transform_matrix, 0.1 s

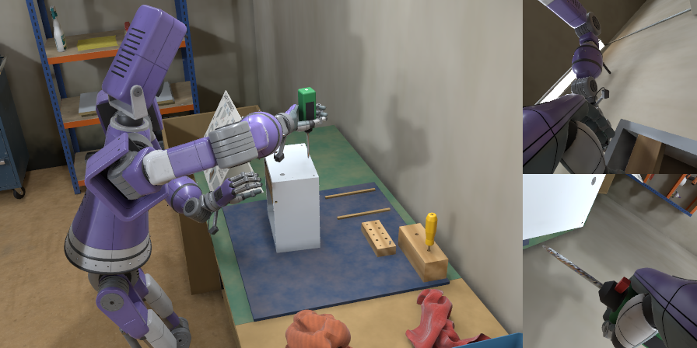R 584 1 1275, 100 2 -7, -2 100 -7, 0, tips 16 46 120, 20 58 120, 4 47 122, -12 61 122. L 375 20 1065, 100 1 7, 5 58 -82, 46, tips 15 -16 124, 21 -77 125, 4 -78 125, -12 -77 122. Base. Camera 134 -1541 1999, 14 86 -49, 98 -20 -6
right matrix: -0.066 -0.020 0.998 0.584 -0.073 0.997 0.015 0.001 -0.995 -0.072 -0.067 1.275; gripper: 0.000; thumb: 0.016 0.046 0.120; index: 0.020 0.058 0.120; middle: 0.004 0.047 0.122; ring: -0.012 0.061 0.122
left matrix: 0.054 0.053 0.997 0.375 -0.817 0.576 0.013 0.020 -0.574 -0.816 0.075 1.065; gripper: 0.046; thumb: 0.015 -0.016 0.124; index: 0.021 -0.077 0.125; middle: 0.004 -0.078 0.125; ring: -0.012 -0.077 0.122
base: 0.000 0.000 0.000

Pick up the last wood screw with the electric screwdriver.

right matrix: -0.071 0.071 0.995 0.608 -0.067 0.995 -0.075 -0.048 -0.995 -0.072 -0.066 1.276; thumb: 0.018 0.081 0.096; index: 0.020 0.053 0.119; middle: 0.005 0.036 0.116; ring: -0.012 0.060 0.121
left matrix: 0.068 0.069 0.995 0.374 -0.677 0.736 -0.005 0.008 -0.733 -0.674 0.096 1.058; middle: 0.004 -0.077 0.125; ring: -0.012 -0.078 0.122
